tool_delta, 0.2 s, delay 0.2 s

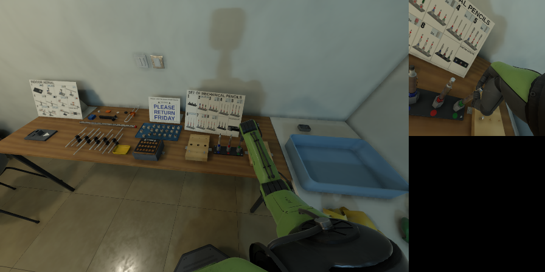R 231 600 576, 3 100 8, 38 -8 92, 0, tips 18 35 106, 19 54 108, 7 44 65, -10 42 58. Base. Head -17 45. Camera 737, 0 71 70, 100 0 0

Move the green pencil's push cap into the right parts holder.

R500500494t501508496i502491495m500501498r500501499 B500500500
